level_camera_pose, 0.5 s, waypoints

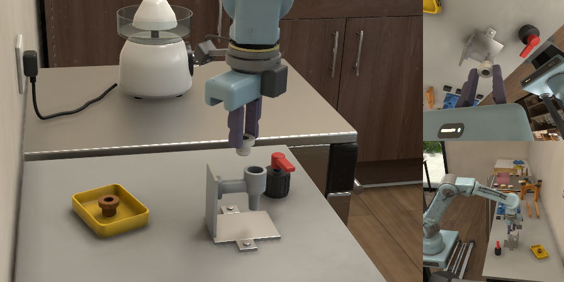R 59 363 853, 0 100 0, 58 0 81, 27. Camera 495, 1 41 91, 100 -3 0
R515591463500600500558500581027

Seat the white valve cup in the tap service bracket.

R519591459500600500554500584023
